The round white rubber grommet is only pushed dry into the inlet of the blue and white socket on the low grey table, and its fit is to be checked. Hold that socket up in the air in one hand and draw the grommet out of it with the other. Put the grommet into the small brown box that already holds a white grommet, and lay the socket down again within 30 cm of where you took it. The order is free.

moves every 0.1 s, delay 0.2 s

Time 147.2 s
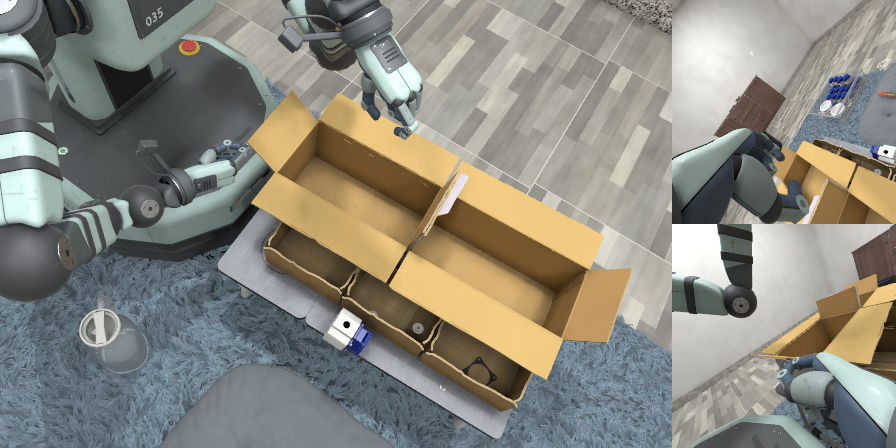C562 R466699392512526596599500488000t528565579i524589604m505534554r491532549e425642307 L529635358516598485436521574018t514482591i514440592m505463562r492466555e513662421

R483501466
R481497459
R480494454
R479493452
R480493455
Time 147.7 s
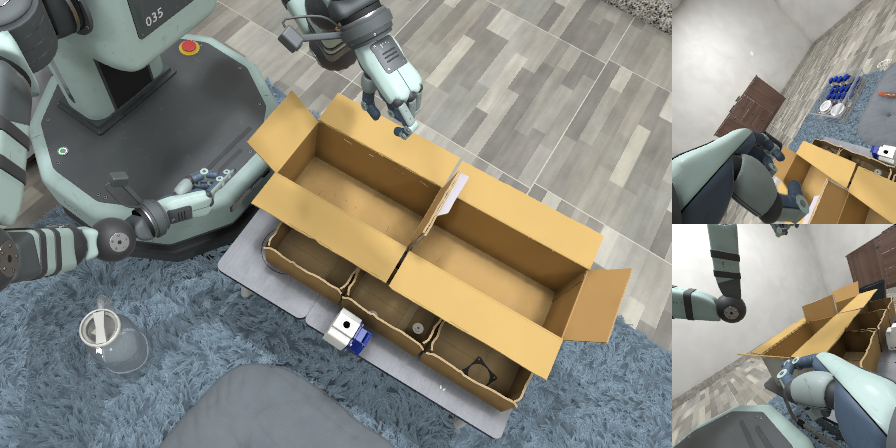C562 R457698372513526596599500487000t528565579i524589604m505534554r491532549e411631303 L529635358516598485436521574018t514482591i514440592m505463562r492466555e513662421

R483494464
R488496474
R494499486
hold
hold
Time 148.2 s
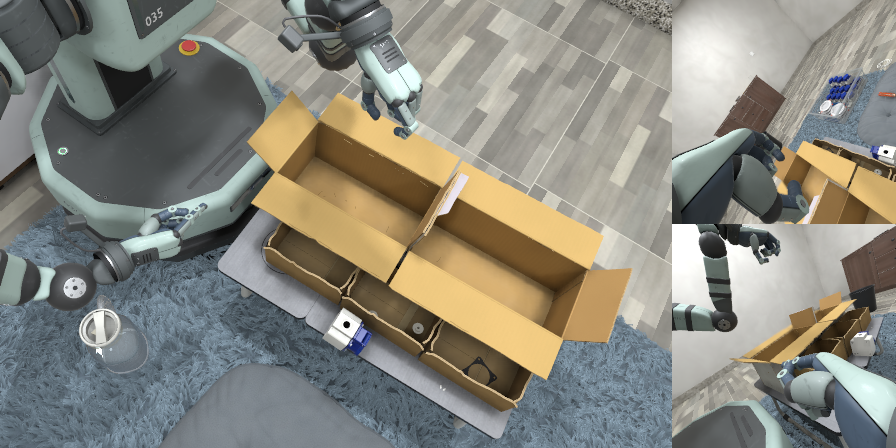C562 R449695355513526596599500487000t528565579i524589604m505534554r491532549e400624303 L529635358516598485436521574018t514482591i514440592m505463562r492466555e513662421

hold
hold
hold
R501501501
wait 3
Rt500499502
Rt499487514i499503499m500498510r500498504
Rt495463525i496501499m500508534r500498521
Rt490441524i495500500m499535548r499523548
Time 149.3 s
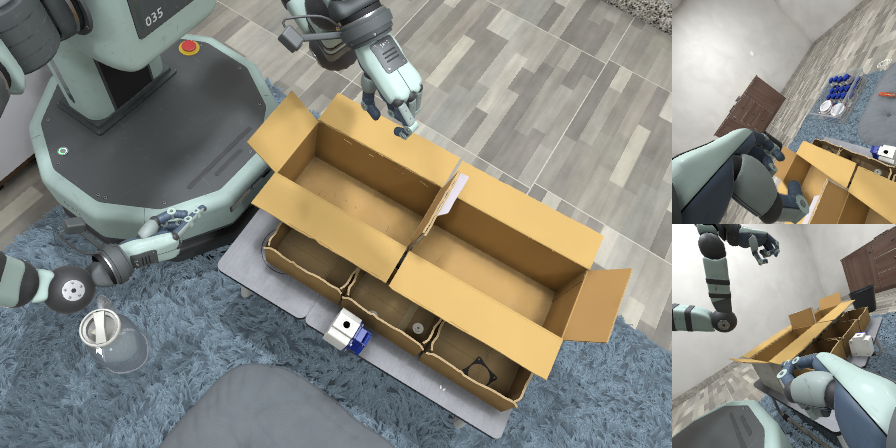C562 R449695355512526596599500487000t528563583i523589604m505533556r491531550e400624303 L529635358516598485436521574018t514482591i514440592m505463562r492466555e513662421

Rt488437511i495499500m499555539r498554548
Rt489455500m499548518r498555530
Ri499499500m499527502r499536506
Rm500510499r500517498
hold
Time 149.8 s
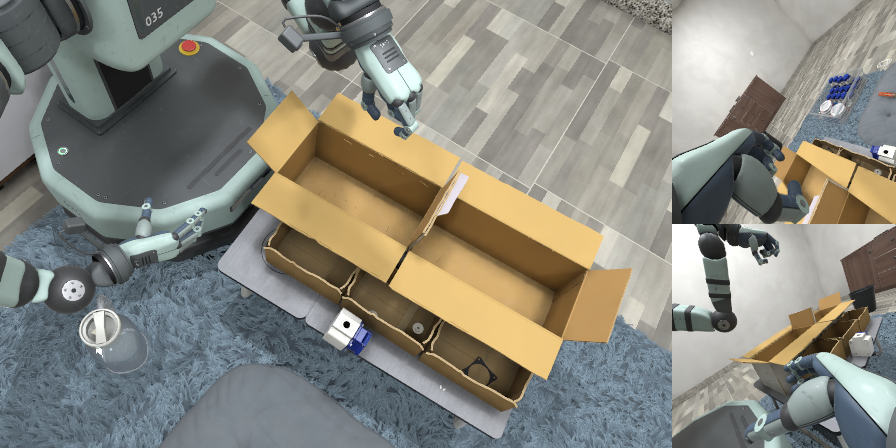C562 R449695355512526596599500487081t514492604i517589604m503586606r489582604e400624303 L529635358516598485436521574018t514482591i514440592m505463562r492466555e513662421

hold
hold
hold
hold
hold
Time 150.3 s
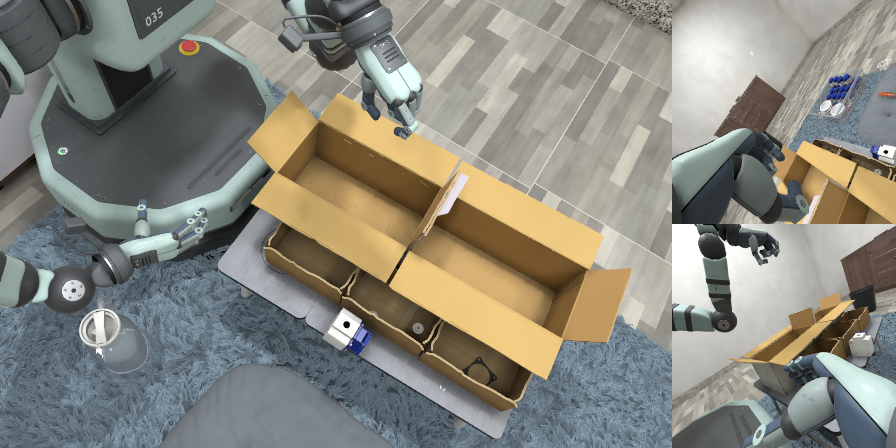C562 R449695355512526596599500487081t513489603i518589604m504589605r490590602e400624303 L529635358516598485436521574018t514482591i514440592m505463562r492466555e513662421

hold
hold
hold
hold
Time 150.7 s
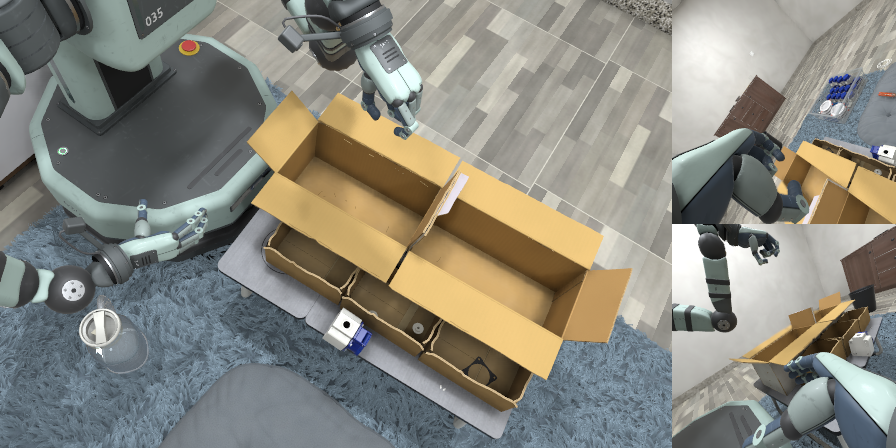C562 R449695355512526596599500487081t513489603i518589604m504589605r490590602e400624303 L529635358516598485436521574018t514482591i514440592m505463562r492466555e513662421

hold
hold
hold
hold
hold
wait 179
done
